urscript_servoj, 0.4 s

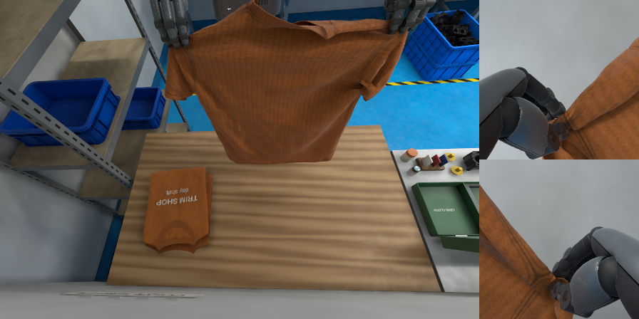R joints 90 85 -69 122 44 -59 75, 645 -184 674, 58 1 -81, 81 2 58, 0, tips 17 46 120, 25 59 125, 6 59 125, -13 51 121. L joints 61 81 -36 110 52 -51 49, 686 261 674, 58 -8 -81, -80 10 -59, 0, tips 18 -46 120, 25 -60 125, 6 -59 125, -13 -52 121. Torso joints 794. Base. Camera 1117 -70 957, -48 -3 -87, 8 99 -8
servoj([1.5689, 1.4917, -1.1985, 2.1319, 0.7657, -1.0365, 1.3050]) # right
rq_move(255) # right
set_thumb([0.017, 0.046, 0.120]) # right
set_index([0.025, 0.059, 0.125]) # right
set_middle([0.006, 0.059, 0.125]) # right
set_ring([-0.013, 0.051, 0.121]) # right
servoj([1.0714, 1.4088, -0.6365, 1.9226, 0.9020, -0.8985, 0.8568]) # left
rq_move(255) # left
set_thumb([0.018, -0.046, 0.120]) # left
set_index([0.025, -0.060, 0.125]) # left
set_middle([0.006, -0.059, 0.125]) # left
set_ring([-0.013, -0.052, 0.121]) # left
set_torso([0.794])
set_base([0.000, 0.000, 0.0000])

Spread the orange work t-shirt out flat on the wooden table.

servoj([1.6051, 1.4783, -1.1774, 2.0842, 0.8034, -1.0392, 1.2572]) # right
set_thumb([0.023, 0.075, 0.103]) # right
set_index([0.023, 0.034, 0.113]) # right
set_middle([0.006, 0.046, 0.118]) # right
servoj([1.1488, 1.3835, -0.6554, 1.8796, 0.9106, -0.9171, 0.8372]) # left
set_thumb([0.022, -0.075, 0.103]) # left
set_index([0.023, -0.033, 0.113]) # left
set_middle([0.006, -0.045, 0.118]) # left
set_ring([-0.013, -0.051, 0.121]) # left
set_base([0.000, 0.000, 0.0003])
